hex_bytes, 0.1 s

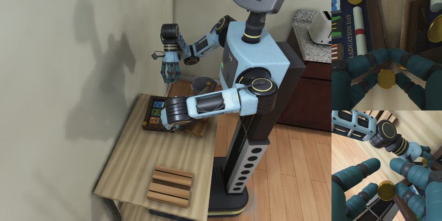R 8 654 810, -1 85 -52, -44 46 77, 10, tips 18 -15 129, 19 11 129, -19 18 131, -19 -18 131. L 30 982 832, 16 72 67, 95 7 -30, 0, tips 19 9 128, 19 -5 126, -19 -18 130, -19 17 130. Base. Camera 1089, -2 73 68, 100 2 0

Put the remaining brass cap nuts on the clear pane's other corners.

85484A6EF8DF7A0794FFF80081A7F38007D77EC8007DA7E78008267ED81B7EA85680882E7D5E32800800800800800800800800800800800800800800800
